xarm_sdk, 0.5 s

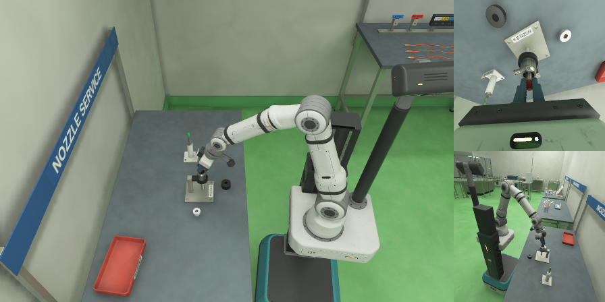R -63 -529 171, -10 -41 -91, 97 -23 0, 11. Base. Camera 848 -293 1244, -69 -9 -72, -14 99 0
arm.set_servo_cartesian([-63.3, -528.6, 170.8, 180.0, 25.0, 77.0])
arm.set_gripper_position(85)
base.move(0.0, 0.0, 0.0)

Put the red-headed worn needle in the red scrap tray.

arm.set_servo_cartesian([-63.7, -528.8, 231.0, 180.0, 25.1, 77.0])
arm.set_gripper_position(1)
